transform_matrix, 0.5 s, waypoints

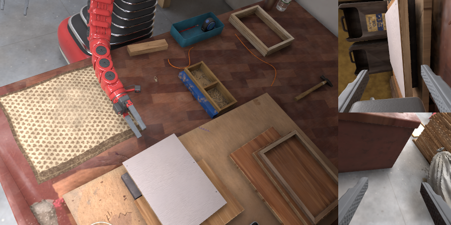R 454 -46 80, 49 68 -55, 87 -40 28, 80. L 280 774 110, -3 99 -15, 0 -15 -99, 80. Camera 624 1158 1042, -43 -36 -83, -81 55 19
right matrix: 0.025 0.873 0.487 0.454 0.620 -0.396 0.678 -0.046 0.784 0.285 -0.551 0.080; gripper: 0.080
left matrix: 1.000 0.003 -0.031 0.280 0.031 -0.154 0.988 0.774 -0.002 -0.988 -0.154 0.110; gripper: 0.080

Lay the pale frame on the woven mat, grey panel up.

right matrix: 0.025 0.873 0.487 0.454 0.620 -0.395 0.678 -0.046 0.784 0.285 -0.551 0.079
left matrix: 1.000 0.003 -0.031 0.279 0.031 -0.154 0.988 0.858 -0.002 -0.988 -0.154 0.096
